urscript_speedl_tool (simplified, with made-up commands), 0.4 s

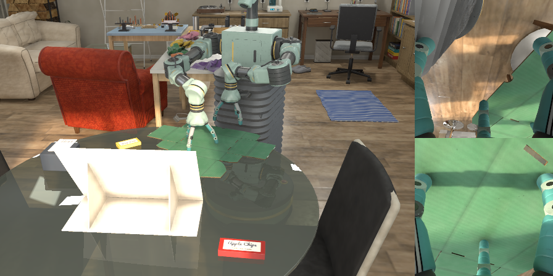R -55 747 1605, 0 100 0, 44 0 90, 142, tips 0 -82 146, 72 42 146, -71 42 147. L 102 724 1836, 0 100 0, 56 0 -83, 140, tips 0 78 147, 68 -39 147, -68 -39 147. Base. Camera 762, -1 41 91, 100 2 0

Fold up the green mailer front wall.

right: speedl(in_tool([0.000, -0.003, 0.010, 0.00, 0.00, 0.00]), a=5)
right: rq_move(14)
right: set_thumb([0.000, 0.000, 0.000])
right: set_index([-0.003, -0.002, 0.001])
right: set_middle([0.000, 0.000, 0.000])
left: speedl(in_tool([-0.017, 0.012, 0.066, 0.00, 0.00, 0.00]), a=5)
left: rq_move(2)
left: set_thumb([0.000, 0.000, 0.000])
left: set_index([0.000, 0.000, 0.000])
left: set_middle([0.000, 0.000, 0.000])
set_base([0.000, 0.000, 0.000])
